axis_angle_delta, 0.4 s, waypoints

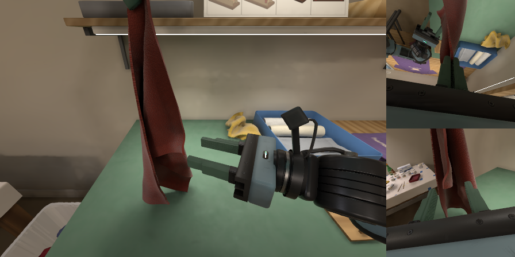R 438 -15 246, 43 90 -10, 90 -43 0, 51. L 501 86 476, 0 -53 -85, 100 -3 2, 3. Base. Head 0 33. Camera 233 0 431, 84 0 -54, 0 -100 0

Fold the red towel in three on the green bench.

right position: 0.1 0.2 0.0; rotation: 0.50 -0.32 0.81 0.3; gripper: 4.8
left position: 0.0 0.0 0.0; rotation: -0.13 0.56 0.82 0.1; gripper: 0.4
